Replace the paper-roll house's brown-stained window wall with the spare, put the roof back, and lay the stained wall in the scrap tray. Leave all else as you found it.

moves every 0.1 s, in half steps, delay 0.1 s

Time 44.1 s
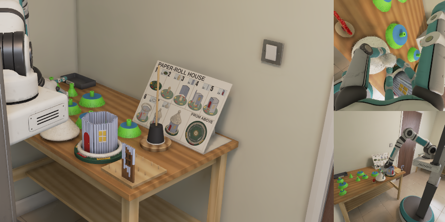C522 R399673680536575556583501445036t500472647i611464631m514519647r484522647l387464629e387536598

Rm497496500
Rt500502499m499499499r501499499
Rt500505498i501500499m498498498r503496498l502501502
Rt500508497i497501502m497496497r505493497l506502505
Rt500508497i494502505m497495497
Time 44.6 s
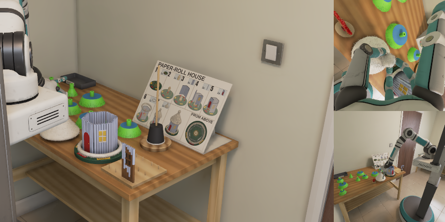C522 R399673680536575556583501445029t500476645i610464632m512517645r486519645l389464631e387536598

Rt500505498i493502506l506502505
Rt500503499i495502504m498498499r502498499l506502505
Rm498498499l506502505
Ri498501501l506502504
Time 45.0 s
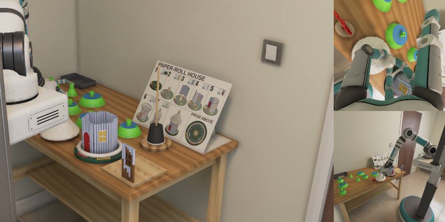C522 R399673680536575556583501445026t500477645i601467639m511516645r487518645l396467637e387536599

Rt500504498m498497499r502497499l506502504
Ri498501501l507502504
Ri495501503l507502504
R500486496t500504498i494502503m498496498l507502504
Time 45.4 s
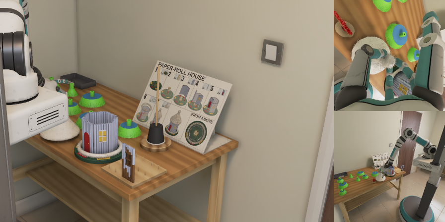C522 R399673680536575556583501445026t500478644i599468640m511516645r487518645l404469642e387536598

R500466496t500505498r502496498l506502503
R502442498i496501502
R502422498i495501502l503501501
R502422496
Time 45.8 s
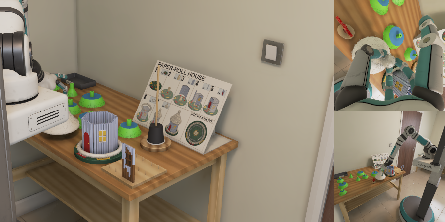C522 R399659680536575556583501445026t500478645i591470644m511515645r487517645l410471645e388527593

R500440498
R500464498r503497499
R502484498
R502494498
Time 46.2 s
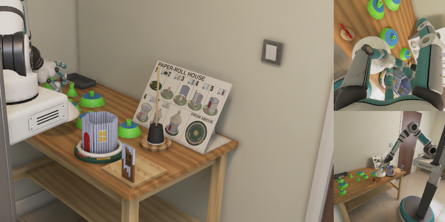C522 R399653680536575556583501445026t500478645i589471645m511515645r487518645l411471645e389521589

hold
hold
R503476494
R507452489
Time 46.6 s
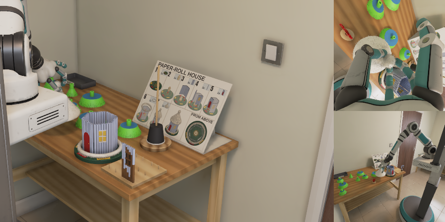C522 R399651680536575556583500445025t500478645i589471645m511515645r488518645l411471645e389520588

R520430478502504500500m497497499r502496498
R534416464500508500500
R549414453500508498500
R560422443500510498500
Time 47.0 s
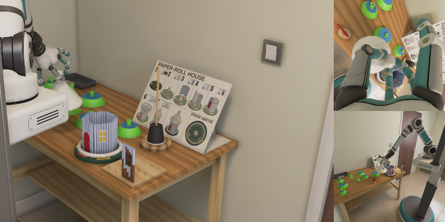C522 R406634673539574554581500442026t500478645i589471645m511515645r487517645l411471645e394508576

R572436436500514500500
R581448431500514500500
R591468430500516498500
R595490430500518498500
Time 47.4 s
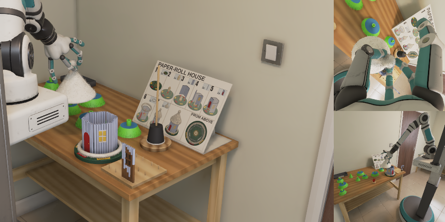C522 R426623657545574549573500432025t500478645i589471645m511515645r487517645l411471645e401499561

R594510436500516500500
R585522447500514500500
R562522461500512498500
R540518476500508498500m498496498r503496498
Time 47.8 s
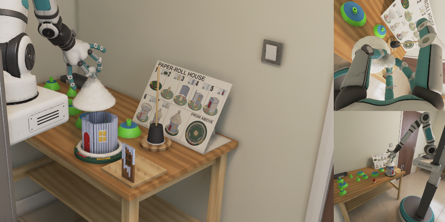C522 R443628647550574545567500426025t500478645i589471645m511515645r487517645l411471645e406498559

R519510486
R505502493
hold
hold
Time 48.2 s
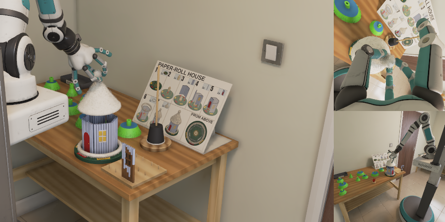C522 R444629646551574544566500425025t500478645i589471645m511515645r487517645l411471645e407498560

R506512501498500504500
R510526503497500508500
R508534501499500506500
R502534498
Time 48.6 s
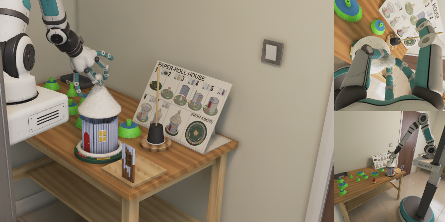C522 R446634646548577543566501425025t500478645i589471645m511515645r487517645l411471645e409500564

R500528498
R500520498
R500510496
hold
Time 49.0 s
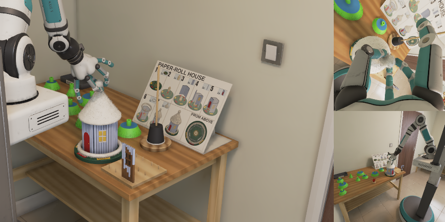C522 R445639647548576543566502425025t500478645i589471645m511515645r488517645l411471645e409503569

R500498496500500502500
hold
R502500498
hold
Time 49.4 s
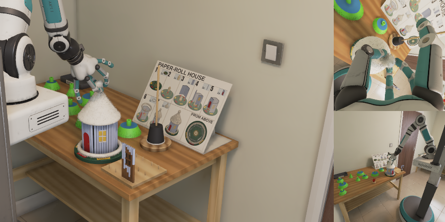C522 R445639646547577543566502425025t500478645i589471645m511515645r488517645l411471645e410503568

Rt500504499m497497498
Rt500501500m499499500r501499500
Rt500499500m500501500r499500500
Rr499501500
Rt500499500m501501500
Rt500499500m501501500r499501500
Rt500497500m502503500r498503500
Rt500496500i503499499m503504500r497504500l497499499
